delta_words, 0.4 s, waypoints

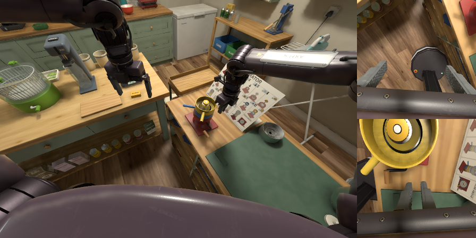R 229 487 409, 0 100 0, 80 0 59, 15. L -172 318 355, 0 100 0, 99 0 -12, 110. Base. Camera 692, 0 81 58, 100 0 0

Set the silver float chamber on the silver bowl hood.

R right 137 down 48 near 34 cw 4 open 9 L right 0 tipaway 0 B500500500
